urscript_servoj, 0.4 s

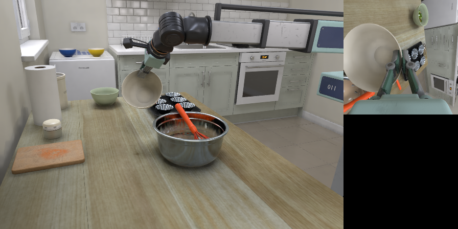R joints 9 92 127 137 -45 -73 5, 810 -279 246, 20 -72 -66, -21 -69 69, 5. Torso joints 666. Camera 1027 605 428, -33 -88 -35, -94 34 2
servoj([0.1593, 1.5995, 0.127, 0.137, -0.7918, -1.2740, 0.0843])
rq_move(242)
set_torso([0.666])

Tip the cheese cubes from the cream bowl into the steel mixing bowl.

servoj([0.2937, 1.5997, 0.144, 0.154, -0.4972, -1.2109, 0.1503])
rq_move(255)
